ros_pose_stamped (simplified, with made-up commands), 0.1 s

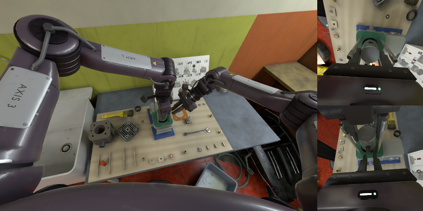R 520 -61 951, -21 67 -71, 95 30 0, 17. L 495 3 966, 0 0 -100, 95 31 0, 56. Base. Head 3 52. Camera 133 2 1495, 61 3 -79, 5 -100 0
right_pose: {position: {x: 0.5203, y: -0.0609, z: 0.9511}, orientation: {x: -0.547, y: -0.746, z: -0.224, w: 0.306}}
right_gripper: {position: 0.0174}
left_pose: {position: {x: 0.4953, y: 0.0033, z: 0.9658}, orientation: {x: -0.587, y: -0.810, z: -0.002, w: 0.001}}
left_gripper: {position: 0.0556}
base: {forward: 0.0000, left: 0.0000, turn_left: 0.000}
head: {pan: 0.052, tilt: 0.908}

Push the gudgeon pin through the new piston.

right_pose: {position: {x: 0.5236, y: -0.0576, z: 0.9511}, orientation: {x: -0.547, y: -0.746, z: -0.225, w: 0.306}}
right_gripper: {position: 0.0096}
left_pose: {position: {x: 0.4952, y: 0.0034, z: 0.9661}, orientation: {x: -0.586, y: -0.810, z: -0.002, w: 0.001}}
left_gripper: {position: 0.0457}
base: {forward: -0.0001, left: 0.0000, turn_left: 0.000}
head: {pan: 0.051, tilt: 0.908}
